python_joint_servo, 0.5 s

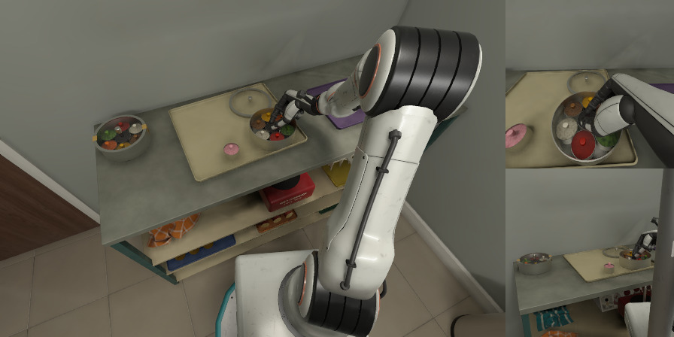R joints 17 27 110 65 47 -82, 666 18 65, -3 57 -82, 100 4 -1, 2, tips 23 50 177, 23 82 178, 10 64 89, -14 61 80, -31 59 72. Torso joints 461. Camera 13 150 716, 56 -4 -82, -8 -100 0
arm.servo_j([0.305, 0.479, 1.925, 1.137, 0.819, -1.430])
arm.gripper.move(0.002)
arm.move_thumb(0.023, 0.050, 0.177)
arm.move_index(0.023, 0.082, 0.178)
arm.move_middle(0.010, 0.064, 0.089)
arm.move_ring(-0.014, 0.061, 0.080)
arm.move_little(-0.031, 0.059, 0.072)
torso.move(0.461)

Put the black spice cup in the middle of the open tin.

arm.servo_j([0.304, 0.480, 1.925, 1.137, 0.818, -1.429])
arm.gripper.move(0.010)
arm.move_thumb(0.024, 0.044, 0.177)
arm.move_index(0.022, 0.087, 0.178)
arm.move_middle(0.009, 0.063, 0.089)
arm.move_ring(-0.015, 0.061, 0.080)
arm.move_little(-0.030, 0.059, 0.073)
